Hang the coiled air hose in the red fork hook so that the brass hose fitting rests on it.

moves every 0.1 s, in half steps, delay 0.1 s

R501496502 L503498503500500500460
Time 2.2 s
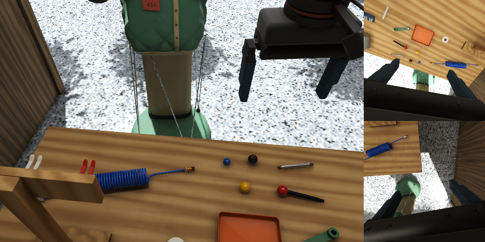C548 R364580401500600500400500496110e307535514 L537577326500600500400500496110e607540431

L501504506500498500460
L497512512500494502460
L494530519501486502464
L490548526501478502500
L484566533503472503500e512520494
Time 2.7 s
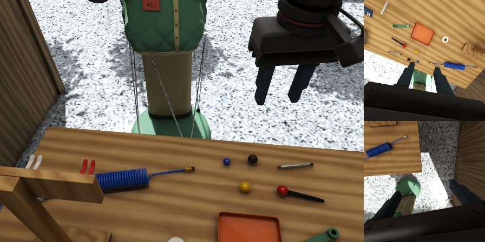C548 R364580401500600500400500496110e307535514 L535582329499600501401499488044e608541432

L480578541503466505500e515522497
L478586542503462505500e515524495
R503498505 L477588544503462505500e515526495
L480584543504462507500e514526493
L479586545504462507500e512526493
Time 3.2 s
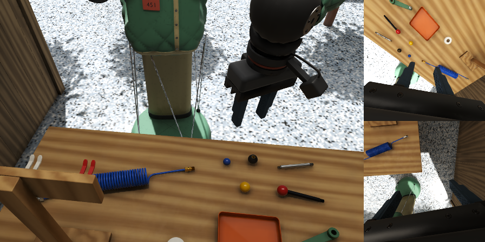C548 R364581401500600500400500496110e306535514 L529607340494600503411496454044e616547434

L478584542503464505500e510524492
R501496502 L478586542503464505500e507526489
L478586542503462505500e505526489
L477588544505462505500e503526488
L477584544505464505500e501524488
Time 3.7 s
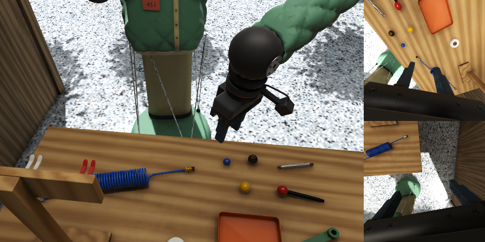C548 R364580401500600500400500496110e306535514 L523629350490599503430495428044e619551434

L477586544503462505500e501526486
L478586542503462505500e500526484
L478588542503462507500e496524483
L478588542503462507500e492524482
L478582540503464505500e488524479
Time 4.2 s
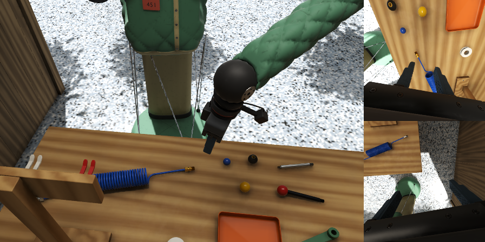C548 R364580401500600500400500496110e306535514 L517653361484599502460495409044e621555433

L480584541503464505500e498548475
L478586540503464505500e502562472
L480586534503464505500
L479584528503464505500e493564470
L481576518503468505500e498570473
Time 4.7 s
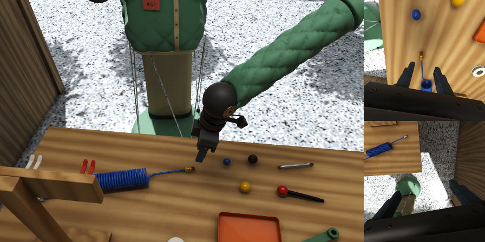C548 R364580401500600500400500496110e307535514 L510678371480598499496498400044e621568427

L484570515503472505500
L488552509501478502500
L492534506501486502500
L497514503500492502500
L501504502
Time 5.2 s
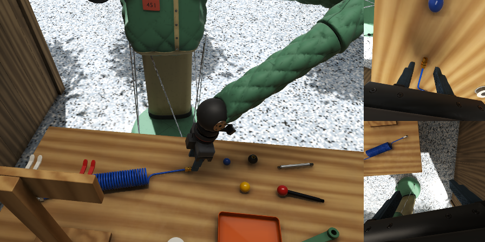C548 R364580401500600500400500496110e307535514 L507692373478597497514500401044e619577423

hold
hold
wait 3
L503494503
hold
hold
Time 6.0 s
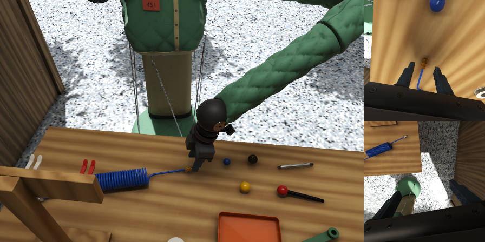C548 R364580401500600500400500496110e307535514 L507691373478597497514500401044e619576423

hold
L496508501
L492520500
L488532499
L488536499
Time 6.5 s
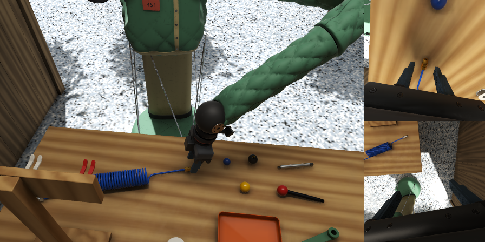C548 R364580401500600500400500496110e307535514 L506694373478598497514500401044e618578422

L492526500
L498516501
hold
hold
L501496502500500500460
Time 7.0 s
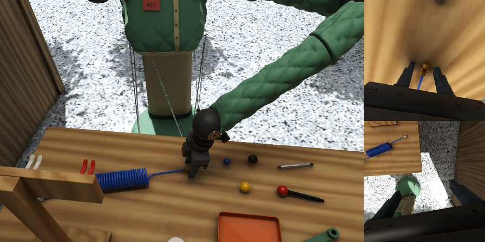C548 R364580401500600500400500496110e307535514 L504700372478597497514500401044e615581419

L500498502500500500460
L500498502500500500460e493500494
L501498502500500500473
hold
hold
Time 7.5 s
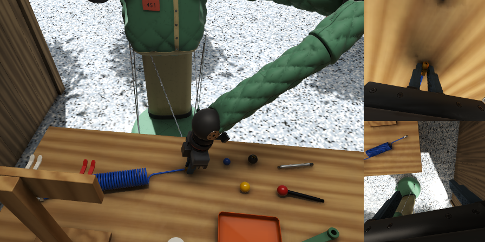C548 R364580401500600500400500496110e307535514 L504700372478598497514500401015e615581419

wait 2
L502490499498502500500
L503480497497506497500
L501464496491512494500
L499452496488516489500
L492438490485522484500e467450492
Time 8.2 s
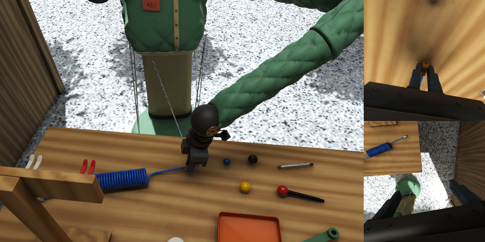C548 R364580401500600500400500496110e307535514 L504695371481598494508495400015e615578419

L486432489484526482500e457442490
L481428483482526481500e453442491
L482430481482526481500e454446494
L482428481480528479500
L482428481480528479500
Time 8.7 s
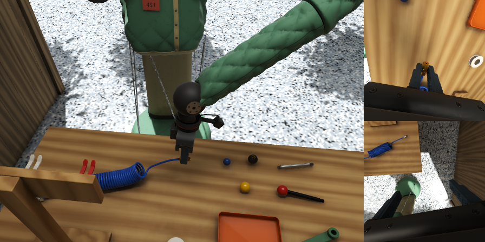C548 R364580401500600500400500496110e307535514 L499678367495598481482480404015e605562419

L480428481480528481500
L479428483482526481500e454450502
L479428483482526481500e452448503
L478430480482528481500e452452503
L474430478480528481500
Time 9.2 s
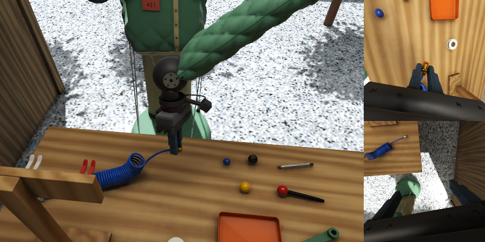C548 R364580401500600500400500496110e307535514 L494659361505593464454470416015e595546421

L472432477480528481500
L472438477482526481500
L470438477482526481500
L469436474480528481500e452464505
L470436477480528481500e453464508
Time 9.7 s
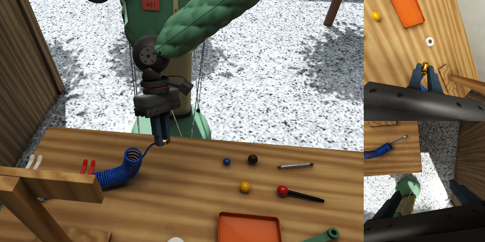C548 R364580401500600500400500496110e307534514 L484641354509583444427467440015e582532425

L470436477480526481500e457468507
L469436476482528481500e457474507
L469438476482528481500
L469440476480528481500
L466444478480528481500
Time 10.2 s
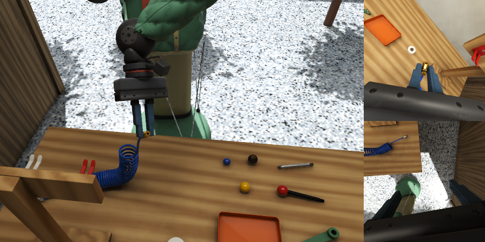C548 R364580401500600500400500496110e307535514 L476626348507571430411473463015e575524428

L466450478480528481500
L466456478482526481500
L467460476482526481500e461488499
L464460477480528481500
L464460479480528481500
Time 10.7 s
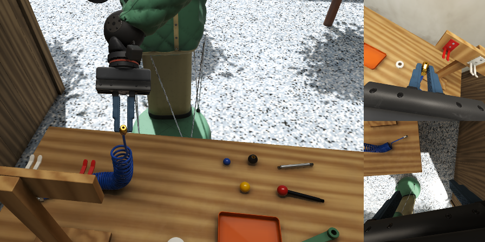C548 R364580401500600500400500496110e307534514 L467615341499557418401486491015e567518431

L470464481483524484500
L475472484487520487500
L482478490490516489500
L489484493493510494500
L496492499497504497500
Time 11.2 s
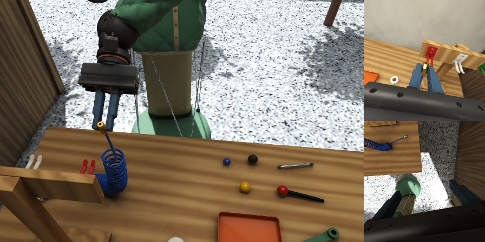C548 R364580401500600500400500496110e307534514 L459608336490547412401499511015e562516432

L500496502498502500500
hold
hold
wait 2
L503496503
L505496505
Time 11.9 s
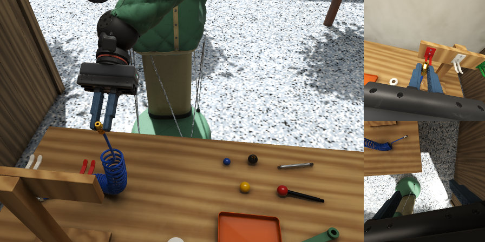C548 R364580401500600500400500496110e307534514 L458607336489546412401500512015e562516432

hold
hold
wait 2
L495502495
L489508487
L483516476e462524471
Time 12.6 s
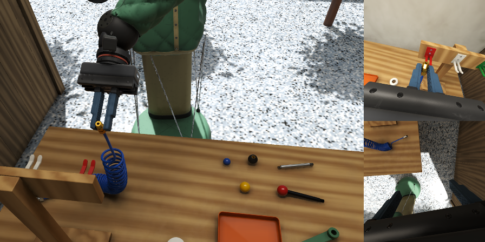C548 R364580401500600500400500496110e307534514 L458607335489546412401500512015e562516432

L479520466498498500500
L479518464
L486512464e487548458
L494506466e506560454
L499504467e505552462
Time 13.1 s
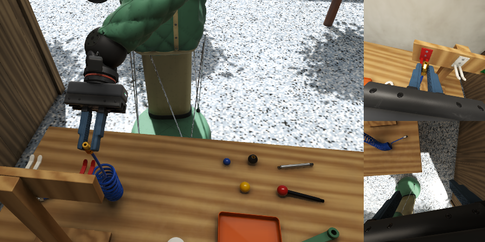C548 R363581401500600500400500496110e307534514 L452613325490546412401501511015e557525423

L501502467e490536473
L499502471e483526477
L496504481e482524479
L499506487e484522482
L501506494e487518487
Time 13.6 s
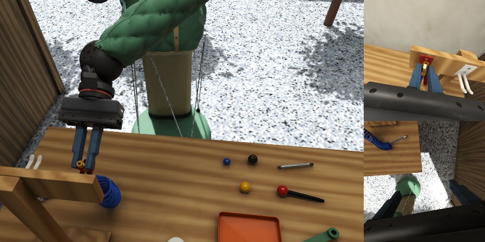C548 R364580401500600500400500496110e307534514 L451615317490546412401500512015e556530419

L502502499e488514489
L503500503
hold
hold
hold
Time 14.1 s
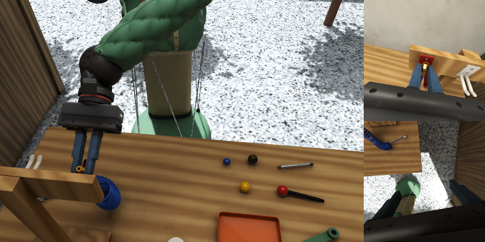C548 R364580401500600500400500496110e307534514 L452616317490546412401500512015e556531419

L501496502500500502529
hold
hold
hold
hold
hold
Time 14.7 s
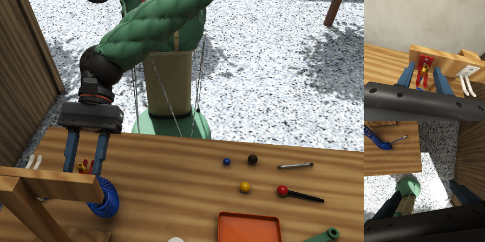C548 R364580401500600500400500496110e307534514 L452616317490545412401500512044e556531419

L503494507
L504490517
L506482534
L509472551
L509464568e507470524
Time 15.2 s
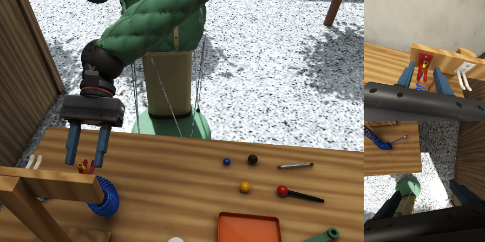C548 R364580401500600500400500496110e307534514 L452613323489545411401500512044e559527422

L512458583
L511456585
L511460576
L509470560
L506482538e493484511
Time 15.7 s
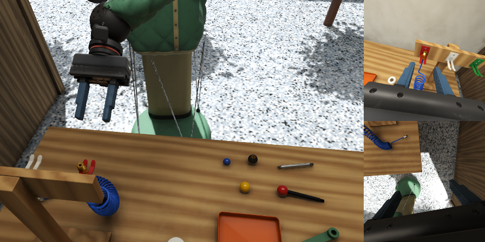C548 R364580401500600500400500496110e307534514 L454604342489545411401499512044e564518430

L503490521e489492504
L502494509
hold
hold
hold
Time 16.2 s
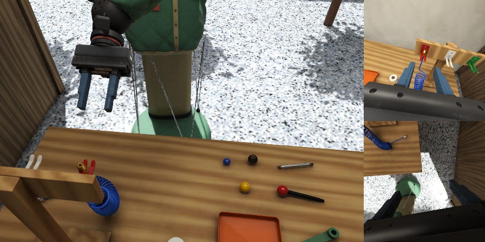C548 R364580401500600500400500496110e307534514 L455603345490545412401500512044e565515433

hold
hold
hold
hold
hold
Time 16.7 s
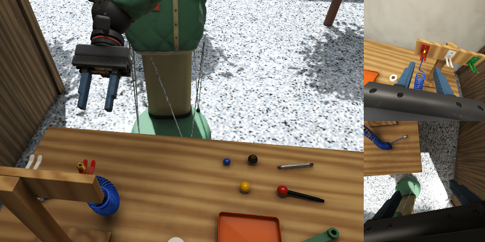C548 R364580401500600500400500496110e307534514 L455603345490545412401500512044e565515433

hold
hold
hold
hold
hold
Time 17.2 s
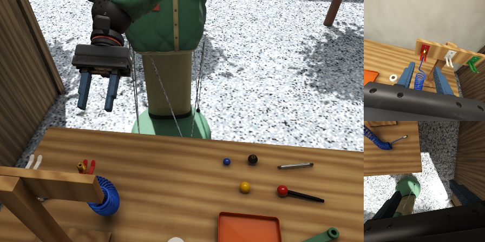C548 R364580401500600500400500496110e307534514 L455603345490545412401500512044e565515433

done
